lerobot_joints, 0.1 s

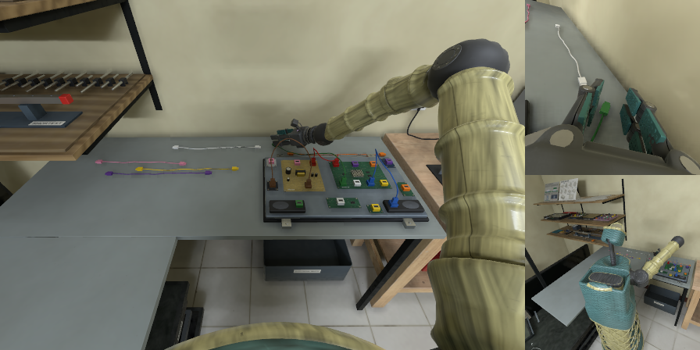R joints 115 32 19 82 83 -29 35, 988 -283 910, 69 59 -42, 65 -76 0, 40. Torso joints 639. Base. Head -12 42. Camera 132 -19 1494, 72 -16 -67, -21 -98 0
{"j1.pos": 114.7, "j2.pos": 32.3, "j3.pos": 18.8, "j4.pos": 81.8, "j5.pos": 82.7, "j6.pos": -29.1, "j7.pos": 35.1, "grip.pos": 36, "t1.pos": 639.0, "forward.pos": 0.0, "left.pos": 0.0, "turn_left.pos": 0.0, "pan.pos": -12.4, "tilt.pos": 42.4}

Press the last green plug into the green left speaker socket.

{"j1.pos": 114.2, "j2.pos": 33.7, "j3.pos": 20.7, "j4.pos": 83.1, "j5.pos": 86.6, "j6.pos": -27.0, "j7.pos": 30.8, "grip.pos": 36, "t1.pos": 639.0, "forward.pos": 0.1, "left.pos": 0.0, "turn_left.pos": 0.0, "pan.pos": -12.4, "tilt.pos": 42.4}
